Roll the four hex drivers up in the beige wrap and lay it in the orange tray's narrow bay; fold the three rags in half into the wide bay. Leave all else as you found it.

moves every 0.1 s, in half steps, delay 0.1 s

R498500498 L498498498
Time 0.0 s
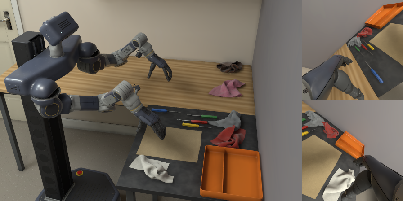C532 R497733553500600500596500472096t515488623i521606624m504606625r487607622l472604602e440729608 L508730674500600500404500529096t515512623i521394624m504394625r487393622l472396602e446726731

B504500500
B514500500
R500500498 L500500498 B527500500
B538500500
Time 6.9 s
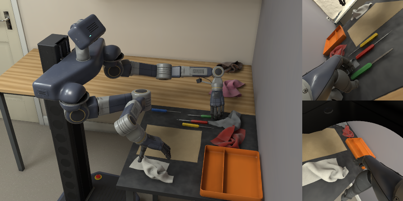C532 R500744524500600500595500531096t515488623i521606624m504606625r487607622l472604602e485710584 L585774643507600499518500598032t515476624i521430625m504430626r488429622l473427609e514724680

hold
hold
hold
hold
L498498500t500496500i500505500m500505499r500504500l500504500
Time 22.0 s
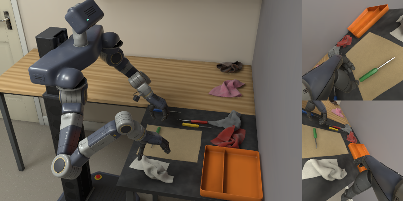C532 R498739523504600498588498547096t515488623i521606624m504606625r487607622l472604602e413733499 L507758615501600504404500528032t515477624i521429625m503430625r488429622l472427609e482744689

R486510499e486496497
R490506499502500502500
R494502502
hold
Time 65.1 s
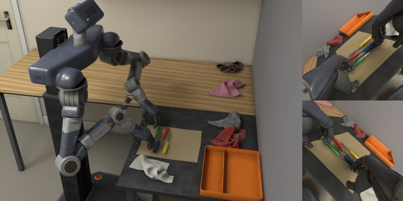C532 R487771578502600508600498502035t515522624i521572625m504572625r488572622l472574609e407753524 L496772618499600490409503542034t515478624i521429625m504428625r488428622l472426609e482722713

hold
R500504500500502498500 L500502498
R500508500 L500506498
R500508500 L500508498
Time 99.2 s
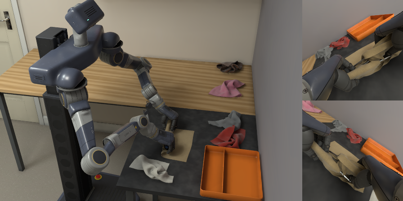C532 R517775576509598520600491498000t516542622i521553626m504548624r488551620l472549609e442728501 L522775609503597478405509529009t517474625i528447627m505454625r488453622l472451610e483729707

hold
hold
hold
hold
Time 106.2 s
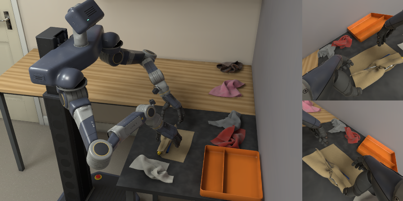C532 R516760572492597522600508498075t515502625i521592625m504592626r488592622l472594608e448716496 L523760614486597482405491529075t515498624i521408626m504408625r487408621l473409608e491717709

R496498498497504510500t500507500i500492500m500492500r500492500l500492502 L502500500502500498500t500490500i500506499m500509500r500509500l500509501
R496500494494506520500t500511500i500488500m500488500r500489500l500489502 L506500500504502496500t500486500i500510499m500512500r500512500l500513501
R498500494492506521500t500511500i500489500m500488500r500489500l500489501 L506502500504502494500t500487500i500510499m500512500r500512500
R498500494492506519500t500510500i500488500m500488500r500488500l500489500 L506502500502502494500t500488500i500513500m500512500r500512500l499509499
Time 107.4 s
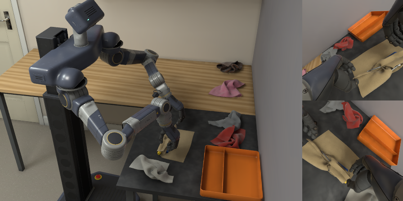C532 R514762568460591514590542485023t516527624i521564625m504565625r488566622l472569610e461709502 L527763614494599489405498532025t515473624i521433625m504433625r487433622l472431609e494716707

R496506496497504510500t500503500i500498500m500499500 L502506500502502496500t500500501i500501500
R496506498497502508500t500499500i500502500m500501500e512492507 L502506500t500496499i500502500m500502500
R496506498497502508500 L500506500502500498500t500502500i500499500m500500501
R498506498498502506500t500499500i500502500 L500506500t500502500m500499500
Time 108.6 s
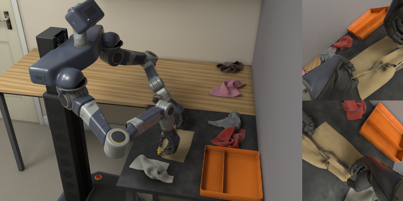C532 R513767567452586513584550481022t515528624i521565625m504566625r488566622l472568610e464709505 L529769615497600491405500533024t515473624i521434625m504434625r487433622l472431609e493718706

R496514500 L498510500
R496512500 L498510500
R498506500 L498506500
L498502500
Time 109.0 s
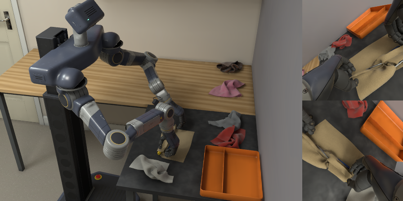C532 R512770567452586513584550481022t515528624i521565625m504566625r488566622l472568610e463711505 L529771615497600491406500533024t515473624i521434625m504434625r487433622l472431609e492720706

hold
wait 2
R498500502t500503500i500497500m500496500r500495500l500495500 Lt500497500i500503500m500504500r500504500l500504500
Rt500504500i500496500m500495500r500494500l500494500 Lt500496500m500505500r500505500l500505500
R498498502i500496500m500495500r500494500l500494500 Li500503500m500505500r500505500l500505500
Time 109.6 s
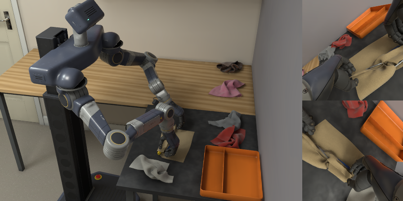C532 R512770567452587513584550481019t515530624i521564625m504564625r488563622l472566610e463711505 L529771615497600491405500533021t515471624i521435625m504436625r487436622l472433609e492720706

R498498502t500503500i500496500m500495500r500494500l500494500 Lt500497500i500503500m500505500r500505500l500505500
Rt500503500i500496500m500495500r500494500l500494500 Lt500497501i500503501m500505500r500505500l500505500
R498500502i500496500m500495500r500494499l501494500 Li500504501m500505500r500505500l500505500
Rt500503500i500496500m500495500r500494499l501494500 Lt500496500i500505500m500505500r500505500l500505500
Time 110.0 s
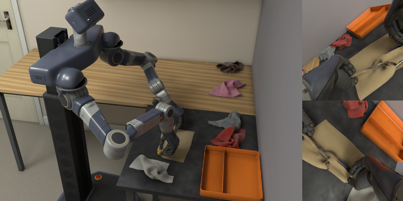C532 R512770568452587513584550481010t515533624i521559625m504558625r487557622l472559610e464711505 L529771615497600491405500533013t515468624i521439625m504441625r487441622l472439609e492720706

Rt500503500i500495500m500495500r500494500l500494499 Lt500494500i500507500m500505500r500505500l500505500
Rt500503500i500495500m500495500r500495500l500494499 Lt500494500i500507500m500505500r500505500l500505500
Rt500504500i500495500m500495500r500496500 Lt500494500i500507500m500506500r500506500l500505500
Ri500495500m500495500 Lt500494499i500508498m500506499r500506500l501506500
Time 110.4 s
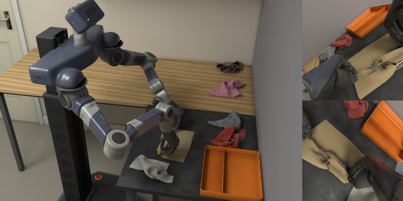C532 R512770568452587513584550481000t516537624i521553625m504551626r487549622l472550609e464711505 L529771615497600491405500533000t515462625i521446626m504448626r487448622l472446609e492720706

Rt499504500i500495499 Lt500493499
R498496500t499504501i500495499 L498496500t500494499i500504499m500501499
R498490500t500505500 L498490500t501487496i499508498m500503499
R496486500t500507500 L496486500t502479492i499512495m501505497
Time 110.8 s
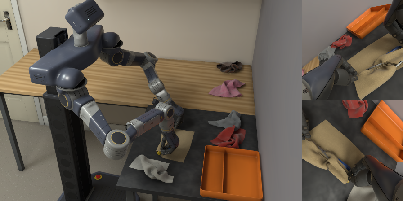C532 R512770568452586513584550481000t515539625i522550626m504547626r487547622l472549609e464711505 L529771615497600491405500533000t515462626i521449626m504451626r487453622l473451609e492720706

R496486500t501507498i499496499m501498499 L494484502502502500500t502475489i498516493m501507496
R496488498t502515495i498492497m501496498 L492484501i498516494
R494488498t503524491i498487495m501494497 L494486500m500506497e508488501
R494486500t503526490i498485494m500493496 L494486500
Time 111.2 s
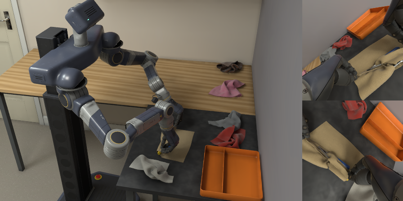C532 R512767567452587513584550481000t515542625i521550626m504547626r487547622l472549609e464710505 L528768615497600492406500533000t516459625i522448626m504452625r487453622l473451609e493718706

R494486500t500502499i499498499m500501499r500502500l500501500 L492486501
R494488500t501499499i498501500m500503499r500504500l500504500 L492486501
R494488500498500498500t501500499e502486496 L492486501t501476490
R492488499498498494500t501505498i499497499m500500499 L492486501
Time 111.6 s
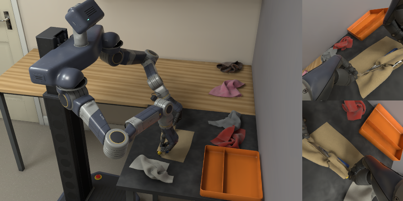C532 R511765567452587513585550481000t514542625i521551626m504550625r487550621l472551609e463709504 L527765615497600492406500533000t517459625i524449626m504454625r487453622l473451609e494717707

R490488499501498492500 L490486501
R490488499501498490500 L488488501m501505498
R490488499499496488500i500497499 L488488503
R488488499499496486500 L488488503
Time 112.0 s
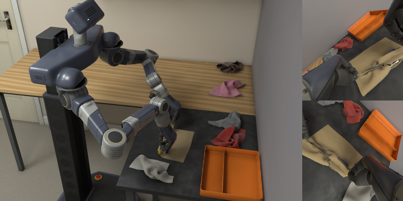C532 R510762567458590512588544482000t514542624i521552626m504550625r487551622l472553609e462707502 L525762615497600492406500533000t517459625i524449626m504454625r487453622l473451609e494716707

R488488499499496482500 L488488503m500505497
R486488501500494480500 L486488503
R484488499498494480500 L486488503
R486488499498494480500 L486488503
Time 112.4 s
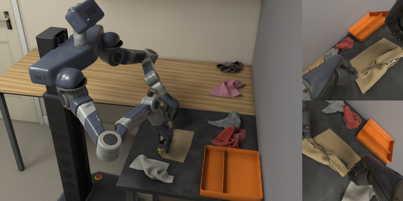C532 R508760567468594510593533485000t514543624i521552626m504550625r487551622l472553609e457708499 L522760616497600492406500533000t517459625i524449626m504454625r487453622l473451609e493715708

R486490499498494478500t501504499 L484488505
R488492501499494482500 L486490503
R492496501i500498499
Rt501503499
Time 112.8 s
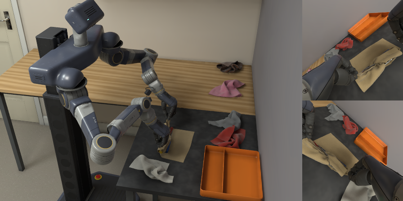C532 R506758567483598508598517489000t514543624i521552626m504550625r487551622l472553609e452708496 L519758617497600492406500533000t517459625i524449626m504454625r487453622l473451609e493715708

hold
Rt501504499
R498498500i499497499
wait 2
Ri500497499
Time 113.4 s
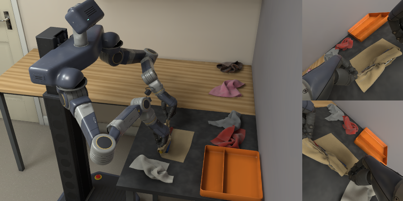C532 R506758567483598508598518489000t514543624i521552626m504550625r487551622l472553609e452708495 L520758617497600492406500533000t517459625i524449626m504454625r487453622l473451609e493715708

Rt501503498
hold
hold
Rt501504499
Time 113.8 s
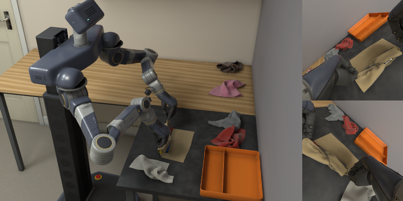C532 R506758567483598508598518489000t514543624i522552626m504550625r487551622l472553609e452708495 L520758617497600492406500533000t517458625i524449626m504454625r487453622l473451609e493715708

hold
hold
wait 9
Rt500504499
hold
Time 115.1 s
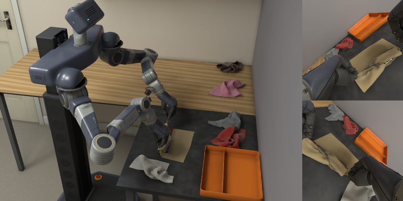C532 R506758567483598508598518489000t514543624i522552626m504550625r487551622l472553609e452708495 L520758617497600492406500533000t516458625i524449626m504454625r487453622l473451609e493715708

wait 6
Rt501503498
hold
hold
hold
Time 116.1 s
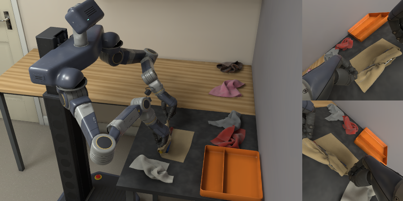C532 R506758567483598508598518489000t514543624i522552626m504550625r487551622l472553609e452708495 L520758617497600492406500533000t516458625i524449626m504454625r487453622l473451609e493715708

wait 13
R500500500 L494494504
R502500498t500498500i500503500m500504501r500505500l499504501 L490488505
R502500498t500488501i500512501m500509501r500508500l499511501 L488486505e502490504
R502500498t500482501i500512500m499520503r500518501l500514500 L488486505e502490504
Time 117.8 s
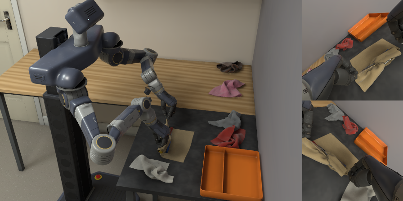C532 R506758567483598508598518490000t514542623i522552626m504550625r487552622l472554609e452708495 L519756617497600492406500533000t516458625i524449626m504454625r487453622l473451609e493715709

R502500498i500515500m500516500r500514500 L488486505e502490504
R502500498l501509500 L487486507
R502500498500500498500i500505500 L487486507
R502500498t501499500i499501500r500501500 L488486505
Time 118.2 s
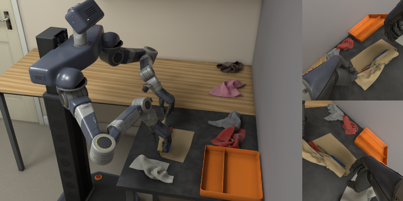C532 R507759566483598508598518489029t514525624i522569626m503569626r487569622l472569609e452709495 L516754618497600492406500533000t516458625i524449626m504454625r487453622l473451609e493712710

Re500496498 L488486505
R502500498 L488486505
R502500498 L487486507
R502500498 L487486507
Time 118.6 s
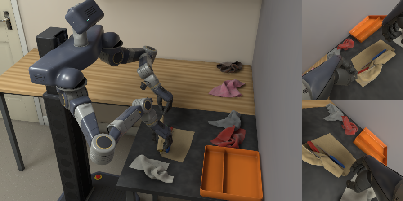C532 R508759566484598508598517489031t515524624i521570626m504570625r487569622l473572610e452708495 L514751619497600492406500533000t516458625i524449626m504454625r487453622l473451609e493712711

R502500498 L488486505
R502500500 L490488505
L492492503
R500498500
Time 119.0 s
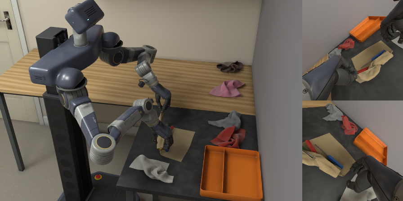C532 R509759565484598508598517489031t515524624i521570626m504570625r487569622l473572610e452708495 L512748621497600492406500533000t516458625i524449626m504454625r487453622l473451609e492711712

hold
hold
hold
hold
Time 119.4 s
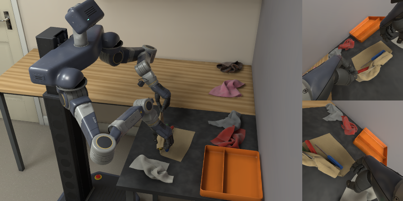C532 R509759565484598508598517489031t515524624i521570626m504570625r487569622l473572610e452708495 L511748621497600492406500533000t516458625i524449626m504454624r487453622l473451609e492710712

hold
L498500500498498500500
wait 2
L498498500
hold
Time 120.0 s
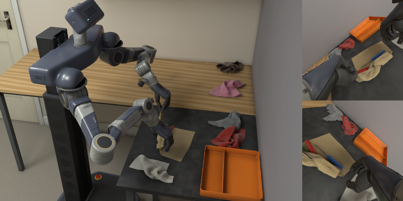C532 R509759565484598508598517489031t515524624i521570626m504570625r487569622l473572610e452708495 L511748621497600491405500533000t516458625i524449626m504454624r487453622l473451609e492711712

hold
hold
hold
hold
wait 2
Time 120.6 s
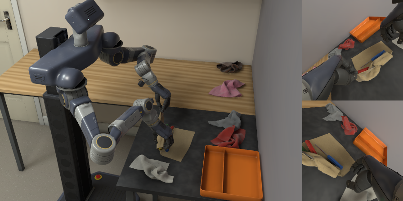C532 R509759565484598508598517489031t515524624i521570626m504570625r487569622l473572610e452708495 L511748621497600491405500533000t516458625i524449626m504454624r487453622l473451609e492711712

hold
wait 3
R501506514506502498500t500504500i500496500m500496500r500497500l500496500
R504512526510502497500t500506499i500495499m500498500
R504514530510502495500t500503500i500497500m500497500l500497500
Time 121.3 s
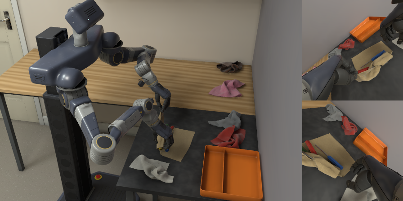C532 R509759567484598510598517489029t515525624i521569626m504569625r487569622l472571610e452709496 L511748621497600491405500533000t516457625i524449626m504454624r487453622l473451609e492711712

R504514528508502495500t500506499i500496499e505516510
R504514526508502497500t500498500i501500500m501500500
R502512522508502497500t500499500i500501500m500499500
R501512518
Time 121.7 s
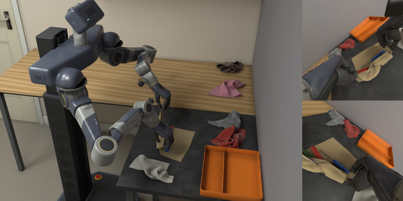C532 R511763573487598517598515489020t515530624i521564625m504566625r487567622l472568610e453713498 L511748621497600491405500533000t516457625i524449626m504454624r487453622l473451609e492711712

R501514514502500498500
R501514510
R499512508502500500500
R498512506
